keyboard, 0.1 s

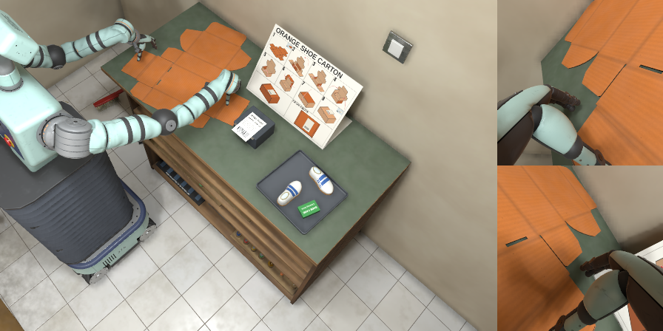R -12 1470 1109, -3 100 -8, 37 9 92, 81, tips 13 -10 103, 18 89 104, 3 90 105. L -380 1471 1321, -5 100 -6, -61 -8 -79, 81, tips 13 10 103, 18 -89 104, 3 -90 105. Base. Camera 1503, 3 88 47, 100 -4 0

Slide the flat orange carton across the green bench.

R> f1 L> f1
